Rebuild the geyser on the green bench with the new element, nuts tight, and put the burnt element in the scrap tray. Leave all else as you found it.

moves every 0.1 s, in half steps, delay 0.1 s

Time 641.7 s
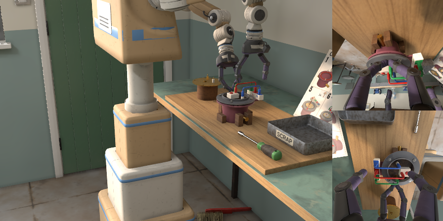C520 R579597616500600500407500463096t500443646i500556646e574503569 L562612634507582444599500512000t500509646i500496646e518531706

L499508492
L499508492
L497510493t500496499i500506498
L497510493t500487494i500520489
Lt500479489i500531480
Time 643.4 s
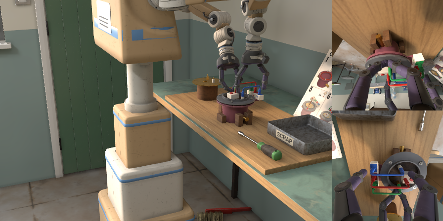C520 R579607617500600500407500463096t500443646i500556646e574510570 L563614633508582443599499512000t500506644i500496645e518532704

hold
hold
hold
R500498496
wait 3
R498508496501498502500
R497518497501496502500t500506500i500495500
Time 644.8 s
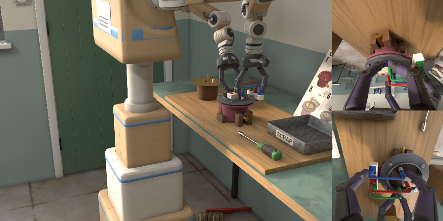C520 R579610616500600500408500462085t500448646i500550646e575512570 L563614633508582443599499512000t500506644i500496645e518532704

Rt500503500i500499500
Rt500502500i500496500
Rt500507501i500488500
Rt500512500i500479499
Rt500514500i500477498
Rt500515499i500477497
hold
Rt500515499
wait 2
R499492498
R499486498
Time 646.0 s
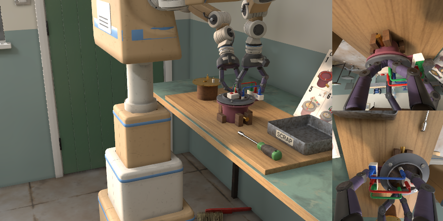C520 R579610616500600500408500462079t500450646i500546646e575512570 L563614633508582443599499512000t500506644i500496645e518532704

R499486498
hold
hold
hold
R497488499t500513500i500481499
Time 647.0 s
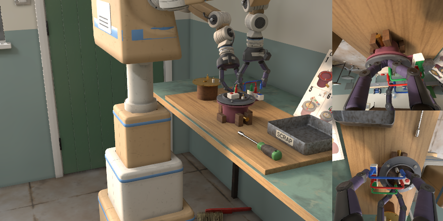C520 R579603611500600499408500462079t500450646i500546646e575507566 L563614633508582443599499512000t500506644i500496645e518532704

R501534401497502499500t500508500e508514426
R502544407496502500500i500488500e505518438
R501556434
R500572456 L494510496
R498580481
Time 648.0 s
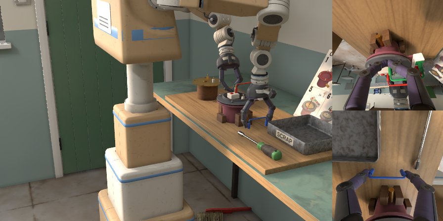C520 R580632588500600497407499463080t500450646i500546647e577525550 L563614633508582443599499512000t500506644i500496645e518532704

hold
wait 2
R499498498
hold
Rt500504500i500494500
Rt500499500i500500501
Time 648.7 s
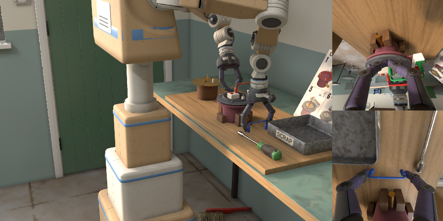C520 R580635588501600497407500463080t500450646i500546647e576528550 L563614633508582443599499512000t500506644i500496645e518532704

Rt500498500i500502500
Rt500496500i500504500
Rt500492500i500509500
Rt500494500i500508500
Rt500498500
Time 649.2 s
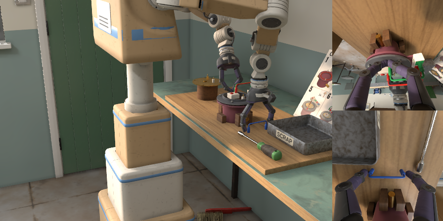C520 R580635588501600497407500463093t500443646i500553647e576528550 L563614633508582443599499512000t500506644i500496645e518532704

hold
hold
hold
R498484501
R498458501
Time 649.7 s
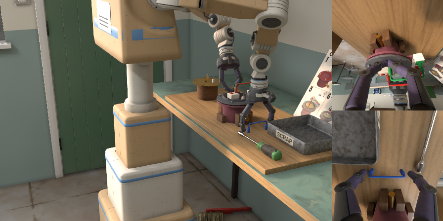C520 R580635588501600497407500463097t500443646i500556647e576528550 L563614633508582443599499512000t500506644i500496645e518532704

R497434499
R497418499
R496414511t500493500i500507500
R493418532
R488428560500500504500
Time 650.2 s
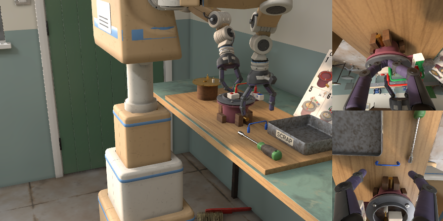C520 R580617590501600498407500463104t500439646i500560647e577518547 L563614633508582443599499512000t500506644i500496645e518532704

R485438588499500507500
R483442607499500507500e490468599
R481444612499500507500e485470601
R483456598501500506500e478480591
R486476576
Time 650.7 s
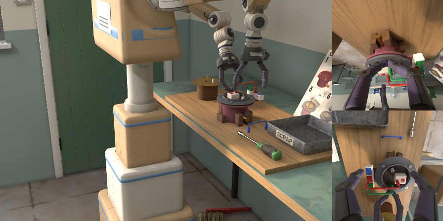C520 R576602614496600497407495463110t500436646i500563647e576509565 L563614633508582443599499512000t500506644i500496645e518532704

R490508546501500502500 L494512496
R496532520
R499536503
R499520498
R498504496
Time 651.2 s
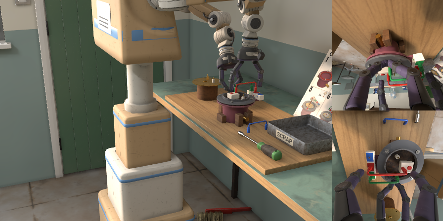C520 R575606623494600497407493463110t500436646i500563647e572511577 L563614633508582443599499512000t500506644i500496645e518532704

R498498496
hold
R500504496
R501514493501500502500
R501516493t500506500i500497500
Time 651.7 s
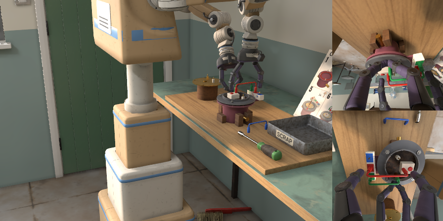C520 R575607622494600497407494463110t500436646i500563647e572512577 L563614633508582443599499512000t500506644i500496645e518532704

hold
Rt500505500i500497500
Rt500502500i500497500
Ri500496500
Rt500498500
Rt500497500i500496500
Rt500497500i500496500
hold
Rt500503500i500499500
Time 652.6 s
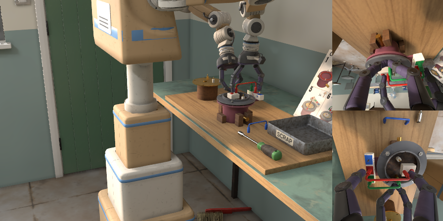C520 R575609622494600498407493463100t500439646i500556647e573514576 L563614633508582443599499512000t500506644i500496645e518532704

Rt500508501i500492501
Rt500513501i500484501
Rt500515501i500478500
hold
Rt500514500i500478499
hold
Rt500514500
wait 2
R497492497
R497486499
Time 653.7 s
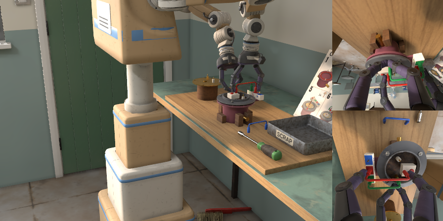C520 R575609622494600498407493463093t500444646i500554647e573514576 L563614633508582443599499512000t500506644i500496645e518532704

L494512496503500501500
Rt500518499i500479498
R493498494t500521498i500485497
Rt500522498i500487497
R491498495
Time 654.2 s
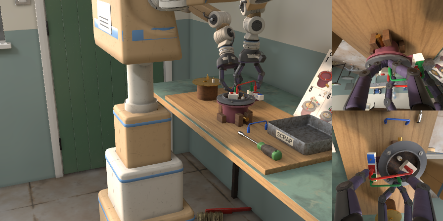C520 R576607622494600498407494464063t500450646i500530645e573513576 L563614633508582443599499512000t500506644i500496645e518532704

R489498496i500496500
R488498497t500511501i500508503 L495510498
R487498499t500495501i500527504
R487498499t500486500i500538502
R487498501t500485499i500535499
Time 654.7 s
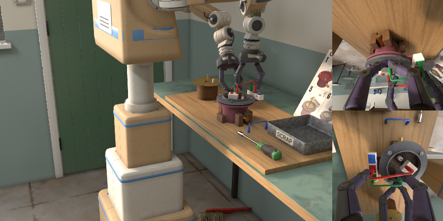C520 R576607622494600498407494464064t500450647i500531647e573513576 L563614633508582444599499512000t500506644i500496645e518532704

Rt500488499i500526497 L495512498
Rt500495500i500509499
Ri500501500
Rt500502500i500497500
R499498498i500497500
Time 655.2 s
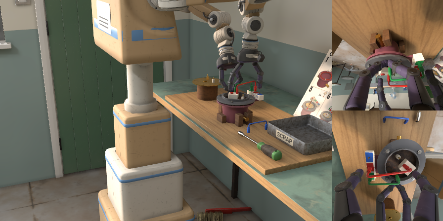C520 R575607623494600498407493463115t500434646i500566646e572513577 L563614633508582443599499512000t500506644i500496645e518532704

hold
R499498498500498500500
R499498492503490497500
R501500487503484492500
R500504485503484492500
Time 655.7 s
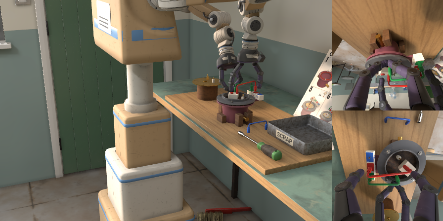C520 R575607622495600498409495459110t500436646i500563646e573513576 L563614633508582443599499512000t500506644i500496645e518532704

R500506489504488494500
R499504494503494497500
hold
hold
Rt500504500i500494500
hold
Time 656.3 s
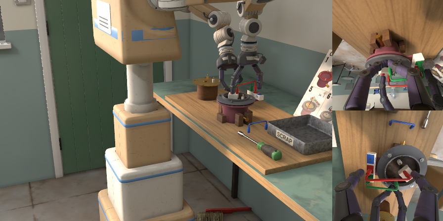C520 R575609620499600500412499453110t500436646i500563646e574513574 L563614633508582443599499512000t500506644i500496645e518532704

Ri500494500
Rt500502500i500494500
Rt500502500i500494500
Rt500503500i500494500
Rt500499500i500498500
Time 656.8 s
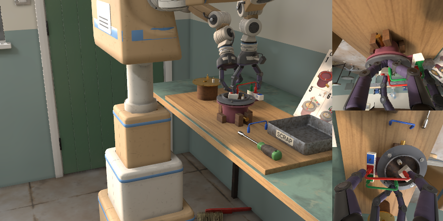C520 R575609620499600500412499453097t500441646i500555646e574513574 L563614633508582443599499512000t500506644i500496645e518532704

Rt500504501i500492501
Rt500509501i500485501
Rt500513501i500481500
Rt500512501i500482500
Rt500514501i500480500
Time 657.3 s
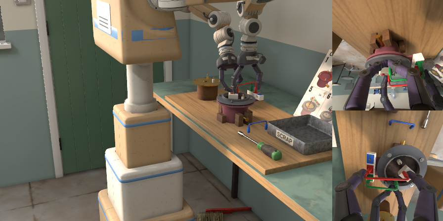C520 R575609620499600500412499453093t500442646i500552646e574512574 L563614633508582443599499512000t500506644i500496645e518532704

hold
hold
R497498499500504500500
R498498501498508501500
R496498502498510501500
R497496503499510503500
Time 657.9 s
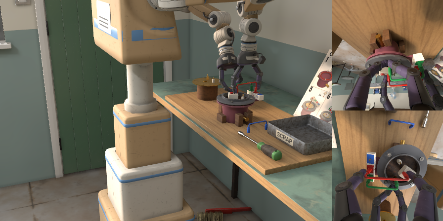C520 R575609621499600499411499455092t500443646i500552646e573513574 L563614633508582443599499512000t500506644i500496645e518532704

R496496500499508503500t500515499i500483498
R493494499498506505500t500518499i500487498
R492492497497504508500t500518499i500489498
R492490497497502508500i500493499
R492490497t500517499
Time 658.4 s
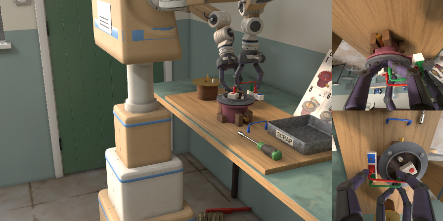C520 R576608622496600498408495461061t500449646i500527645e573513575 L563614633508582443599499512000t500506644i500496645e518532704

R491494495499500503500
hold
hold
R492498493i500499500
R491498491t500509500i500508501
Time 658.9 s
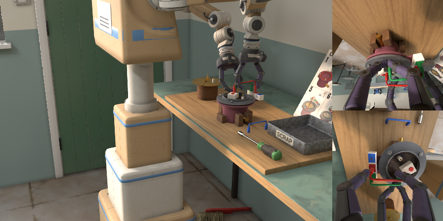C520 R576607622494600498408494461057t500450646i500524645e573512576 L563614633508582443599499512000t500506644i500496645e518532704

R492498488t500498501i500523503
R492498488t500491500i500533502
Rt500491500i500531500
Rt500493499i500524497
Ri500509499
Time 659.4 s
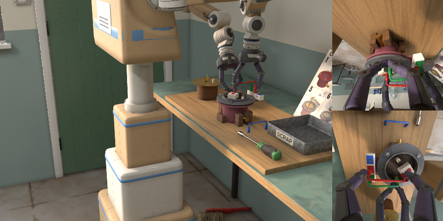C520 R575607621494600498408493461094t500442646i500553648e573512575 L563614633508582444599499512000t500506644i500496645e518532704

Rt500499500i500501500
Rt500501500i500497500
Ri500497500
R499494498
R499478498
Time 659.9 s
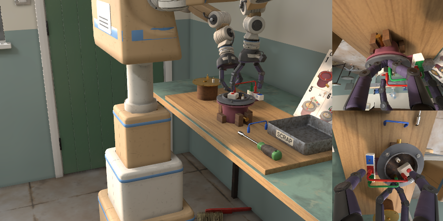C520 R575607620493600498408493461103t500440646i500560646e573512575 L563614633508582443599499512000t500506644i500496645e518532704

R499460498t500505500i500493500
R497452497500502500500t500511500i500487500
R495456498500506500500i500487500
R492472497499518498500t500508500i500487500e496474502
R493486499499532498500t500505500i500487500e498482501
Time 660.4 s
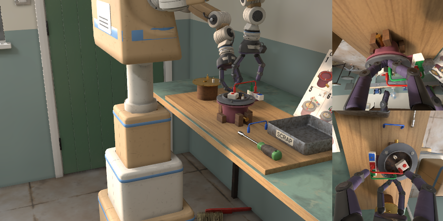C520 R575598620494600498407493464081t500450646i500548646e573507573 L563614633508582443599499512000t500506644i500496645e518532704

R492494497499538498500t500505500i500488500e498490501
R492498497500540500500t500506500i500488500
R492498497500540500500t500508500i500488500
R492498497499540498500t500509500i500488500
R492498497499538498500t500512500i500488500e500502500
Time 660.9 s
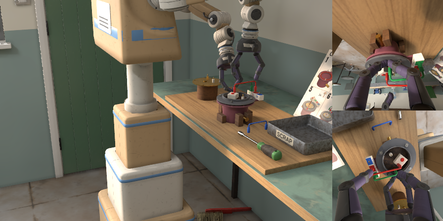C520 R574597620494600499400494497054t500459646i500530646e573505572 L563614633508582443599499512000t500506644i500496645e518532704

R490500498501538497500t500512500i500488500e499492498
R490498498501538497500t500512500i500490500
R489498496499540498500t500512500i500495500
R492498497500538500500t500511500i500497500
R492500497499538498500t500501500i500496499
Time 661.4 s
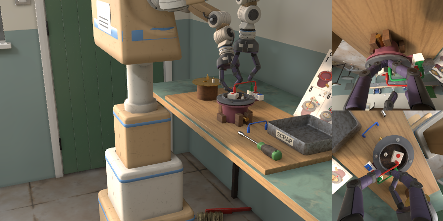C520 R571597620496600501405496531022t500478646i500516646e574505571 L563614633508582443599499512000t500506644i500496645e518532704

R492500497499538498500t500503498i500490497e499500503
R490498498499538498500t500501500i500498500e499492503
R490498498499538498500t500507499i500495498e499494503
R490498498499538498500t500509498i500492497e501504502
R490498498500540500500t500499501i500502501e499504503
